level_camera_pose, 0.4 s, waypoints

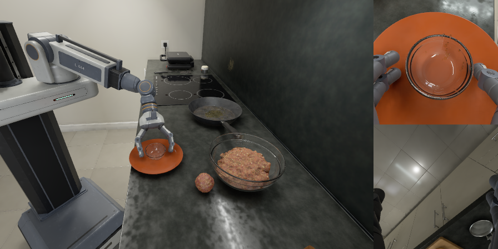R -438 185 131, 0 100 0, 60 0 80, 126, tips 0 -75 146, 12 74 147, -12 74 147. L -100 442 538, 21 70 -68, -96 0 -30, 90, tips 0 54 145, 12 -52 147, -12 -53 146. Camera 473, 2 52 86, 100 -3 0
R390546283500600500560500580126t500500500i500500500m500500500 L475610384521570432404500470090t500500500i500500500m500500500

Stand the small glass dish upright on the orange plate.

L475608384521570432404500470088m500503501
